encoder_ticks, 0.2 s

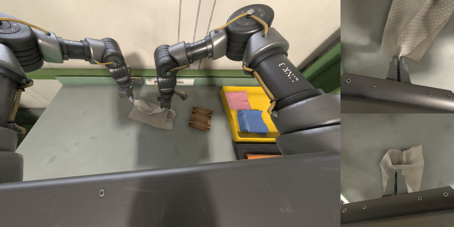R joints 99 1 -111 97 -68 6 107, 476 -22 87, 0 0 -100, -98 21 0, 2. L joints 101 18 -122 89 -62 11 -124, 567 181 78, 0 0 -100, -97 25 0, 2. Torso joints 723. Base. Head -5 58. Camera 119 -6 604, 53 -5 -85, -9 -100 0
3170,2065,785,3150,1270,2119,3268,2,3199,2253,662,3057,1345,2173,639,2,723,0,0,2048,1990,2707

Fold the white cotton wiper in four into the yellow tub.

3194,2075,800,3166,1257,2139,3263,0,3224,2275,676,3107,1327,2172,673,0,723,0,0,2048,1989,2707
